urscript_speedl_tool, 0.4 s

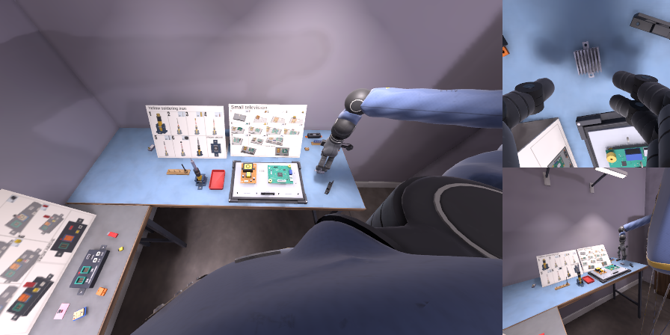R 375 703 548, 3 99 10, -33 10 -94, 66, tips 0 -49 177, 15 39 178, -15 40 178. Base. Head -22 54. Camera 1578, 0 81 58, 100 0 0

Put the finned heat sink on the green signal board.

speedl(in_tool([0.033, -0.006, 0.080, -0.23, -0.02, -0.53]), a=5)
rq_move(168)
set_thumb([0.000, 0.004, 0.000])
set_index([0.000, -0.002, 0.000])
set_middle([0.000, -0.002, 0.000])
set_base([0.000, 0.000, 0.000])
set_head([0.00, 0.00])
